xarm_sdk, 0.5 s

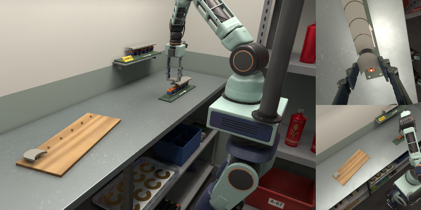R 482 -325 116, -1 -5 -100, -100 -1 1, 55. Base. Camera -156 963 531, 46 -80 -38, -86 -51 6
arm.set_servo_cartesian([482.1, -325.0, 115.7, 179.6, -2.7, -89.3])
arm.set_gripper_position(336)
base.move(0.0, 0.0, 0.0)

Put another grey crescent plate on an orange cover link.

arm.set_servo_cartesian([482.1, -329.0, 106.0, 179.9, -2.9, -89.2])
arm.set_gripper_position(270)
base.move(0.0, -0.1, 0.0)
